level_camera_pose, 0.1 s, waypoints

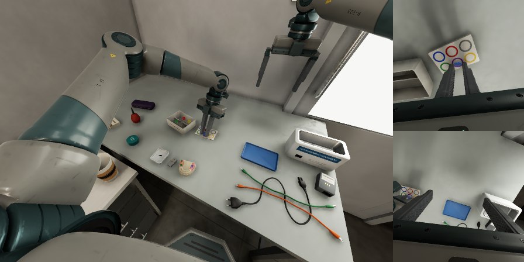R 328 259 515, 0 100 0, 95 0 -31, 128. L 40 493 470, -18 96 -21, 76 0 -65, 20. Camera 1317, 0 71 70, 100 0 0
R582565379500600500595500469128 L510623368482596479576500435020

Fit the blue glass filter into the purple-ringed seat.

L510623368481596478576500435018
